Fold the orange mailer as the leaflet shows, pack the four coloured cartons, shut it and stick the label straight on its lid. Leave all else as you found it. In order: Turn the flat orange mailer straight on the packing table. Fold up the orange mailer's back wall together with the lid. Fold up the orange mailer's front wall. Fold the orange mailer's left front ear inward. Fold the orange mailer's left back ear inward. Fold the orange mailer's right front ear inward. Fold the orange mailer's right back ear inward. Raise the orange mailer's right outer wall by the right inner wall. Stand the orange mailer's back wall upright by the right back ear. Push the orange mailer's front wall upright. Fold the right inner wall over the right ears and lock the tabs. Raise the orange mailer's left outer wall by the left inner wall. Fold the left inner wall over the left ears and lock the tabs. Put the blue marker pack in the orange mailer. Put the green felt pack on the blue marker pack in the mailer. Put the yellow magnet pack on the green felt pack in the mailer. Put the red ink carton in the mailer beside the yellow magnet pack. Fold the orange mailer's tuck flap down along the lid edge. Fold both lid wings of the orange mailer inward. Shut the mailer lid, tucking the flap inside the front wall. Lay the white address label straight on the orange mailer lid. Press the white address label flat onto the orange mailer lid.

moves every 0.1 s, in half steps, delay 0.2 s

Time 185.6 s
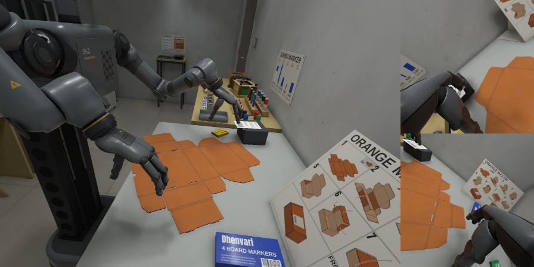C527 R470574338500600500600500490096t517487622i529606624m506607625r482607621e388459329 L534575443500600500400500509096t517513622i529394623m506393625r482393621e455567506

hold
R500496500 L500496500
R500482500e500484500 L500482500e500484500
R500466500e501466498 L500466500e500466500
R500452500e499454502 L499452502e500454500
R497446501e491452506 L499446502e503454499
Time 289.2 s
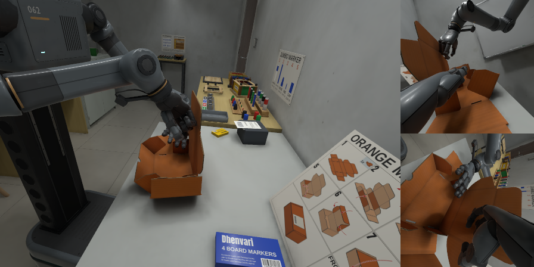C527 R495562368548577458531529590019t517522608i526571609m506544575r487541567e391527322 L477601414472574439476556579028t558397574i533358597m506347601r478356597e421550512

R417522466524484521500
R415524465526484522500e429480470 Lr500503503
R412526466526484522500 L498516503r500503503
R433522475522486517500 Lr501503504
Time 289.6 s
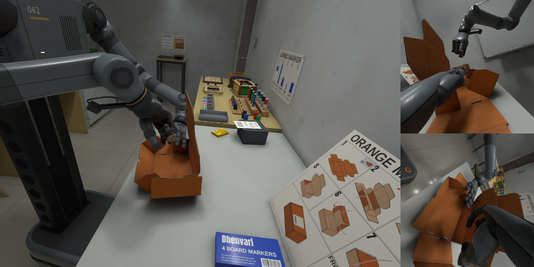C527 R479567362541588476519518597019t517522608i526571609m506544575r487541567e379523315 L477601414472574439476556579028t558397574i533358597m506347601r478357598e421550512

R468512486
R493504496
R503502499 L498518503r500502503
hold
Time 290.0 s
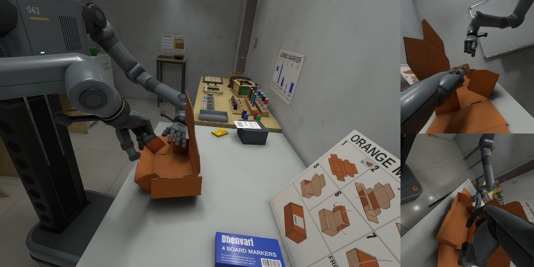C527 R467570358534593490510507599019t517522608i526571609m506544575r487541567e368520311 L477601414472574439475556579028t558397574i533358597m506347601r478356598e421550512

Rt500499501i500501502
Rt500495508i501508510 Lr500502502
Rt500482515i502521516
Rt500472513i502528512
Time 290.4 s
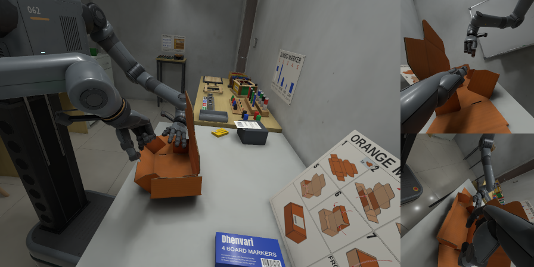C527 R467570358534594490510507599020t517521608i526572610m506544575r487541567e368520311 L477601414472574439476556579028t558397574i533358597m506347601r478355596e421550512

Rt500473506i502522505 Lr501504505
Lr501505506
Ri500506499
Rt500496499 Lr501505506
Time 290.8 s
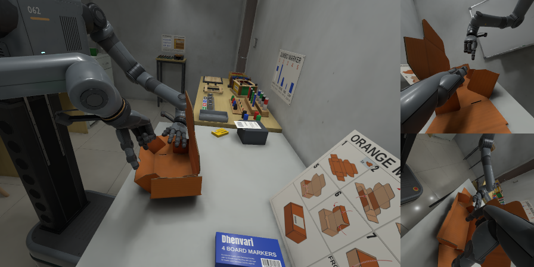C527 R467570358534594490510507599063t517493623i529602625m506544575r487541567e368520311 L477601414472574439475556579028t558397574i533358597m506347601r478354595e421550512

hold
R490506508501498506500t500510502i500496501
R457518529503498514500t500517502i499490501
R426528547505498518500t500517501i499489500
R413532555506496521500t500512500i499491499
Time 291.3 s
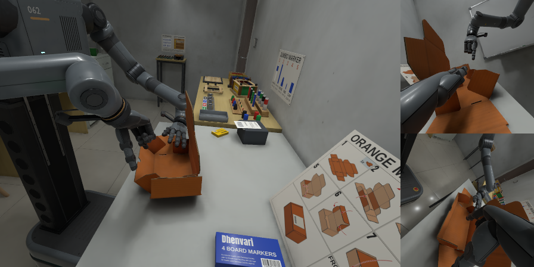C527 R466570359532594490510507599067t517489622i529603625m506544575r487541567e368520311 L477601414472574439476556579028t558397574i533358597m506347601r478356597e421550512

R416532555507496522500t500510500i499492499
R416532555507496522500t500509500i499489500
R420534555507496522500t500504500i499493500 Lr501504504
R431538557506498521500t500507499r500500499
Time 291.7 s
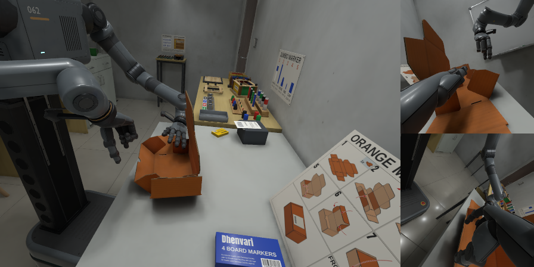C527 R448577370519598494506504600042t517508624i527589625m506544575r487541567e361520311 L477601414472574439476556579028t558397574i533358597m506347601r478356597e421550512

R452548562504498515500t500498500i500499500
R486564565t500501500i500495500 L498516503
R513574567t500504500i499491499 Lr501504504
R526568558t500499500i500499500
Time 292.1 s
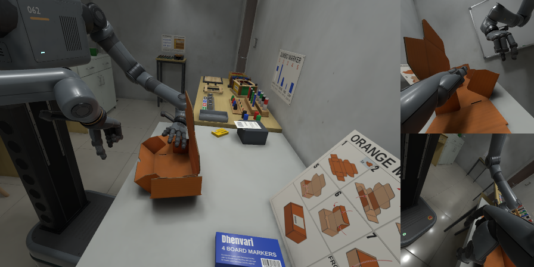C527 R432585382506600498504501600031t517515623i527582625m506544575r487541567e358523313 L477601414472574439475556579028t558397574i533358597m506347601r478357598e421550512

R532552545t500503500i500497500 L498518503
R539530524t500499500i500502500 Lr501503504
R545512508
R549504502i500501500
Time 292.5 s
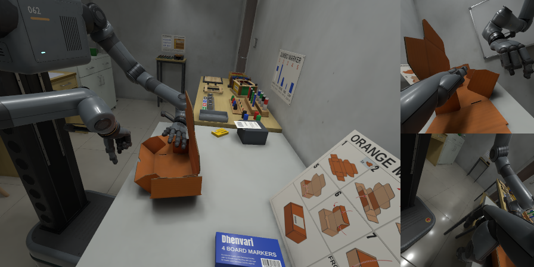C527 R437600395505600499503501600028t517516623i526577625m506544575r487541566e367537322 L477601414472574439475556579028t558397574i533358597m506347601r478358599e421550512

R550502500 Lr501502503
R549502499 Lr500501502
R540502498
R524502499r500499501 Lr501503503
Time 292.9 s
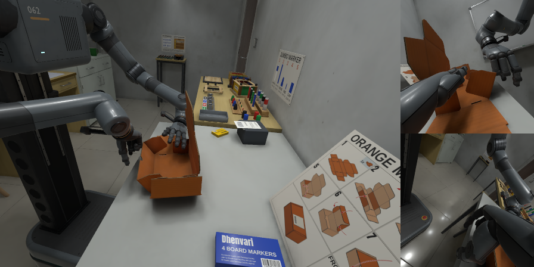C527 R446600396505600499503501600029t517515623i526577625m506544575r487541566e373539324 L477601414472574439476556579028t558397574i533358597m506347601r478357598e421550512

L498518503r501502503
Lr501502503
Lr501504504
L498518503503500507500
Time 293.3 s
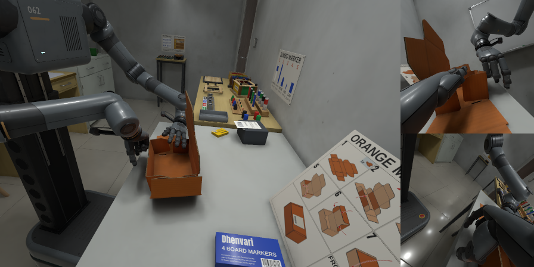C527 R451601396505600499503501600029t517515623i526577625m506544575r487540567e377539325 L477601414472574439476556579028t558397574i533358597m506347601r478354595e421550512

L501520503504500498500
Rr500500499 L505520503502500489500r501503504
L506520502502498487500
L506518502502498489500r501503504
Rr500501500 L503516502503500492500
